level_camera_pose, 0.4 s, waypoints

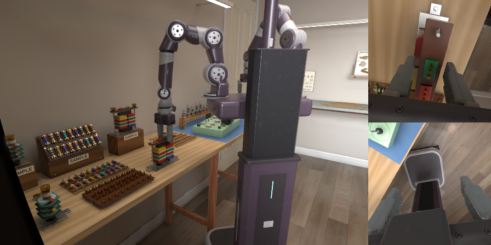R 394 195 1427, 0 100 0, 99 0 15, 94. L -94 363 1077, 0 100 0, 80 0 -60, 46. Base. Camera 498, 0 26 97, 100 0 0
R599549607500600500599500515094 L477591519500600500580500440046 B500500500

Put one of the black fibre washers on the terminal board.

L477590519500600500580500440046
